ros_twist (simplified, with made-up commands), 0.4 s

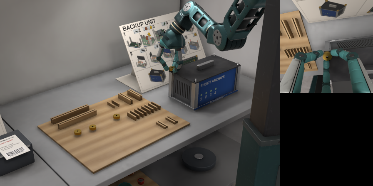R 540 145 141, 0 1 -100, -16 -99 -1, 25, tips 0 -19 151, 20 11 151, -18 11 151. Base. Camera -926 557 816, 87 -17 -46, -19 -98 -1

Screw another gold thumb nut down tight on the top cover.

twist: {linear: {x: 0.001, y: -0.003, z: 0.013}, angular: {x: -0.01, y: 0.00, z: -0.04}}
gripper: {position: 0.036}
thumb: {thumb_x: 0.000, thumb_y: -0.015, thumb_z: 0.003}
index: {index_x: 0.005, index_y: 0.003, index_z: 0.003}
middle: {middle_x: -0.007, middle_y: 0.005, middle_z: 0.003}
cmd_vel: {linear: {x: 0.000, y: 0.000}, angular: {z: 0.000}}
